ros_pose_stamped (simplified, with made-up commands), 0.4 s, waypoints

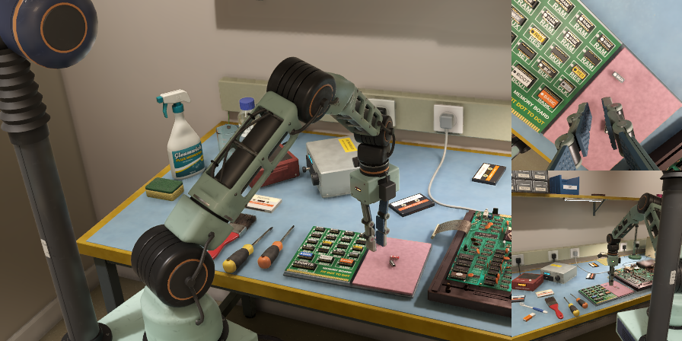R 599 -33 886, 0 1 -100, 96 -29 0, 19. Base. Camera -585 -769 1815, 65 60 -46, 63 -77 -10
pose: {position: {x: 0.5993, y: -0.0333, z: 0.8860}, orientation: {x: -0.803, y: -0.596, z: -0.004, w: 0.002}}
gripper: {position: 0.0188}
base: {forward: 0.0000, left: 0.0000, turn_left: 0.000}

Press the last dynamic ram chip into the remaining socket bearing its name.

pose: {position: {x: 0.5904, y: -0.0777, z: 0.8788}, orientation: {x: -0.880, y: -0.475, z: -0.001, w: 0.000}}
base: {forward: -0.0012, left: 0.0005, turn_left: 0.000}
